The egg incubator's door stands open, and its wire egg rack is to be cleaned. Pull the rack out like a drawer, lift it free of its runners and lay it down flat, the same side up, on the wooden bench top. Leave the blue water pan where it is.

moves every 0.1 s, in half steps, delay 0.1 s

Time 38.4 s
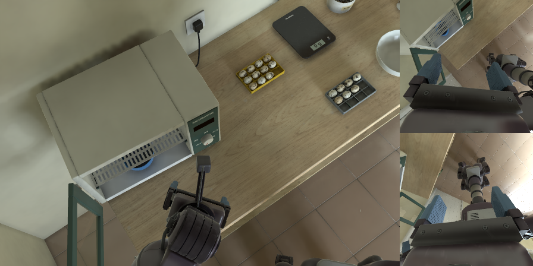C566 R610700349500600499598500481094e687689326 L482704306495583555593524473094e451731234

L455586565503492523500
L457586565504488520500
L462586567505484522500e499526508
L464588567506482521500e498524517
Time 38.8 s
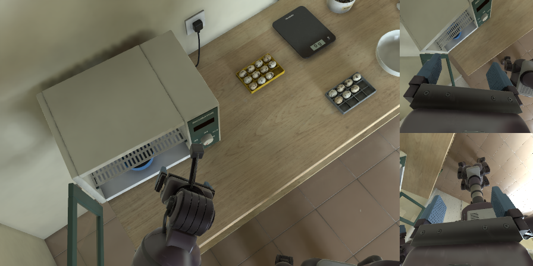C566 R610700349500600499598500481094e687689326 L472723319479580556589539478094e452737231

L469588566509482521500e498518517
L469588564510482522500e498532522
L471590559512484524500e499532527
L472594558514486524460
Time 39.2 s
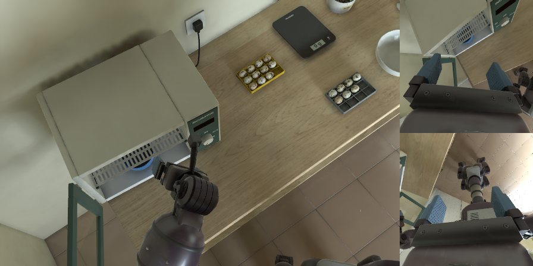C566 R610700349500600499598500481094e687689326 L465742333459572556584554492094e452743235

L473596553516490526460
L472594545517496527460
L472592538517502530500
L471590534516506533460e507532499
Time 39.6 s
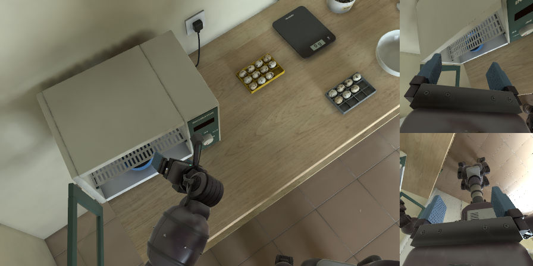C566 R610700350500600499598500481094e687689326 L459762345443557559572569504086e452748239

L470588527513512536463e511534494
L471588521512516537500e514542489
L470588514510520538500e519548482
L469588512507522541500e521550478
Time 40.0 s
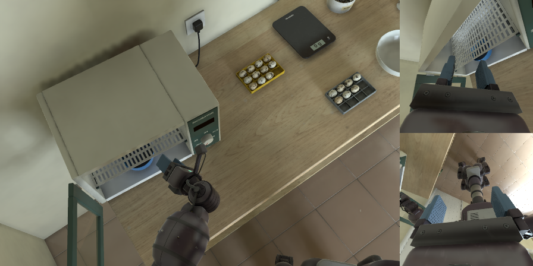C566 R610700350500600499598500481094e687689326 L454780351436535568553585506037e454756238

L468588508505526545500e525552480
L468586505504526546500e529558482
L470582501501526546500e529554485
L474574500500524541500e528550490
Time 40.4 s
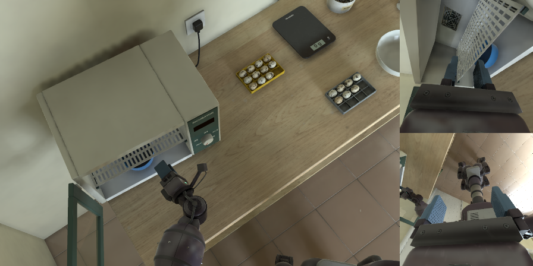C566 R610700350500600499598500481094e687689326 L447798353442512580524597503035e459767235

L480556498498518530500
L489536499498510520500
L494518499499506511500
L497508500
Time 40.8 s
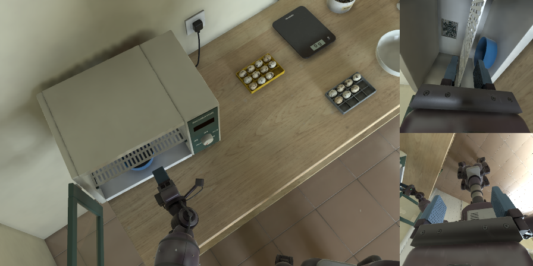C566 R610700349500600499598500481094e687689326 L444811353452500588502600500035e464775234

L497502500
hold
hold
hold
L496498508
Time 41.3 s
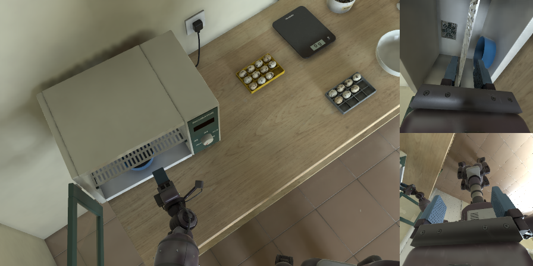C566 R610700350500600499598500481094e687689326 L443812353453500588500600500035e464776234

L491498518
L484498534
L478498546
L473498555500498500500
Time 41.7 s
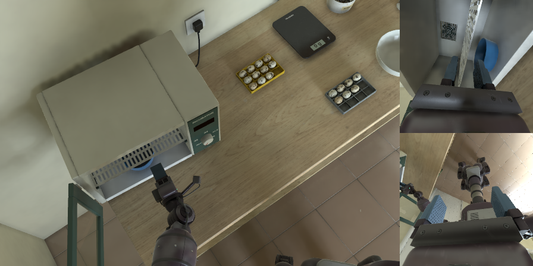C566 R610700349500600499598500481094e687689326 L441812358453500588500600500035e464777237

L470498558
L471498557
L473500550498500501466e495502551
L479500538e496498539
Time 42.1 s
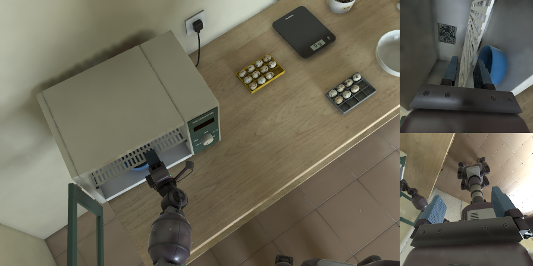C566 R610700350500600499598500481094e687689326 L435811370452500588500600500035e463779248

L486498524e497500525
L493500511e499502511
Le500500503
hold
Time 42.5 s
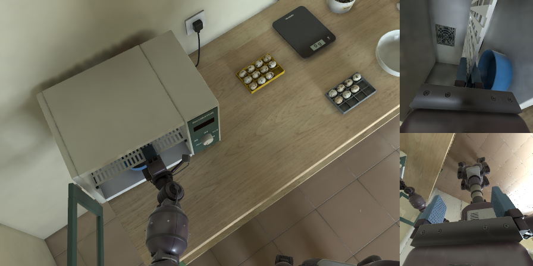C566 R610700350500600499598500481094e687689326 L432811375452500588499600499004e462779254

hold
hold
hold
L507498489
L514498476
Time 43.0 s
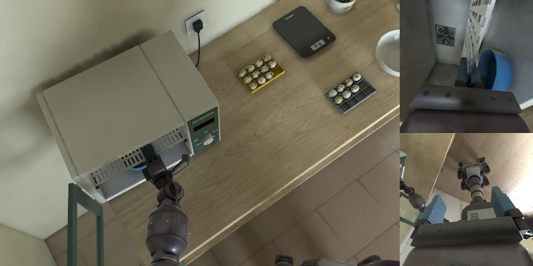C566 R610700350500600499598500481094e687689326 L432811375452500588499600499004e462779254

L525500454
L535498438
L542500425
L546500420e508486427
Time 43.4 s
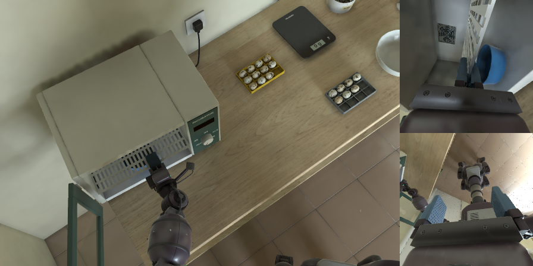C566 R610700350500600499598500481094e687689326 L437811366452500588499600499004e463778246

L547500418e509484426
L546500417e514484425
L546500417502500499500e519486425
L546498417e522484428
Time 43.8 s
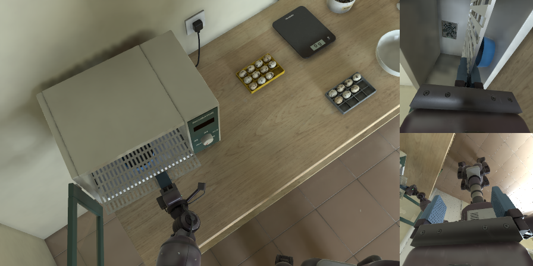C566 R610700350500600499598500481094e687689326 L446812349452500588499600499004e465775230

L547496418e525482429
L547492418503500500500e526480430
L547486418506500501500e530480429
L546482417508500504500e533478430
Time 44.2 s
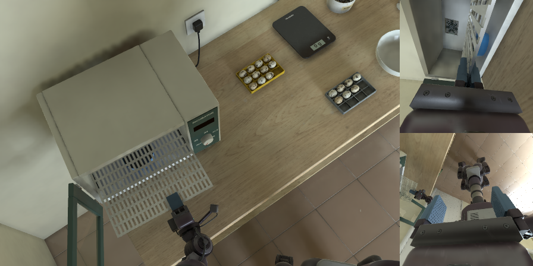C566 R610700350500600499598500481094e687689326 L456811331452500588499600500004e469770214

L546484417e534474431
L546490417e535470436
L544494424e536474446
L542498438e530478455
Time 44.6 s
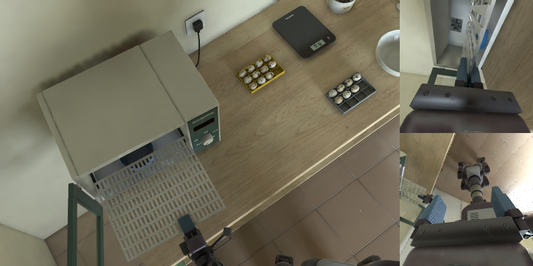C566 R610700350500600499598500481094e687689326 L466808313452497588499600502004e476764200

L547502462
L556508486
L571512505503498503500
L585514516
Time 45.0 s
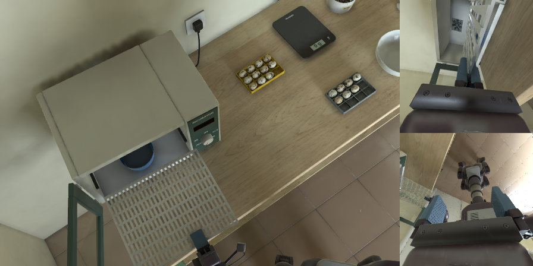C566 R610700349500600499598500481094e687689326 L476809304452497588499600502004e482763192

L592514528
L589516541501500502500e538580528
L587516548503498500500e540584537
L585516552
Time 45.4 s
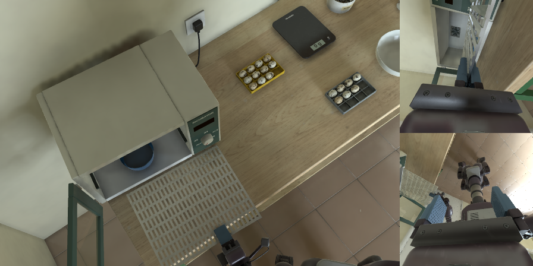C566 R610700349500600499598500481094e687689326 L495813309451497587498600502004e491778195

L585516552
L584518553503498503500
L582518554
L582518557501498502500
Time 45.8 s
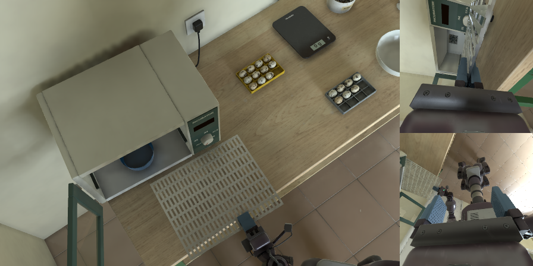C566 R610700349500600499598500481094e687689326 L513817320449497586498600502004e502796204

L581516556
L582516554
L582518554501500502500
L582518557501498502500
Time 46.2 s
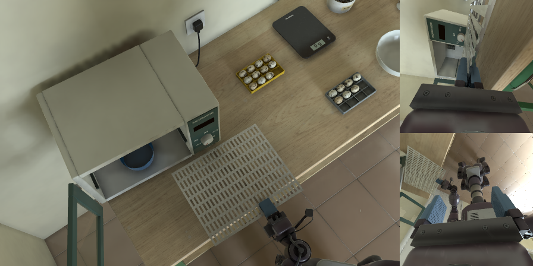C566 R610700350500600499598500481094e687689326 L530821332448498585499600502004e516809216

L581518556
L582518554501498502500
L582518554
L584516556501498502500
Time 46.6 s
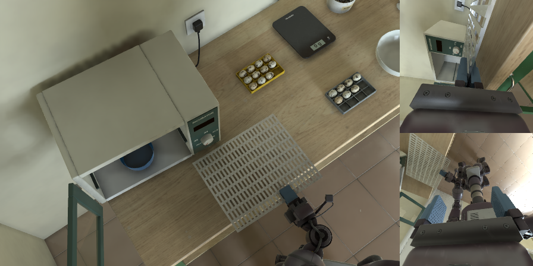C566 R610700350500600499598500481094e687689326 L548825343446498584499600502004e530818229

L582518557
L581518556
L574518551501500502500
L568518546501498502500
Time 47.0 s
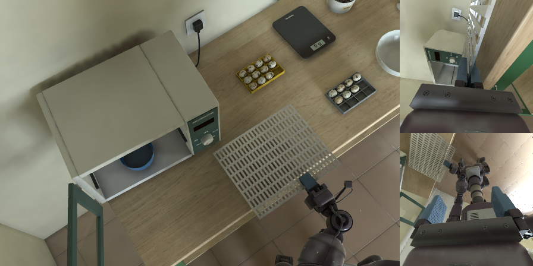C566 R610700350500600499598500481094e687689326 L565829355445498584499600501004e544823244

L552530535
L536538525501500502500
L520536515
L512526508
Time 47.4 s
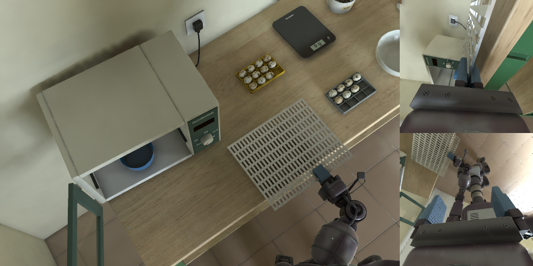C566 R610700350500600499598500481094e687689326 L577836363444499583499600501004e553823254

L505514503500500503500
L503506500
L502500499501500502500
hold
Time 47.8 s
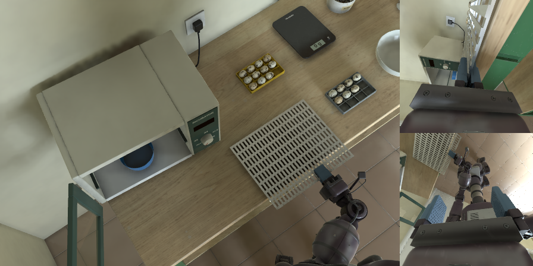C566 R610700350500600499598500481094e687689326 L579840364444499583499600500004e554823257

L500498500503500503500
hold
hold
L500502500
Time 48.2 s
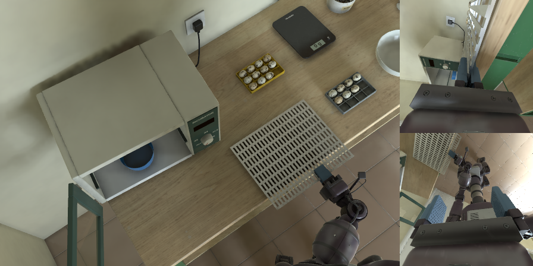C566 R610700350500600499598500481094e687689326 L579840364444499583499600501004e554823257

L500508500
L500510500
L500510500501500502500
L500508500
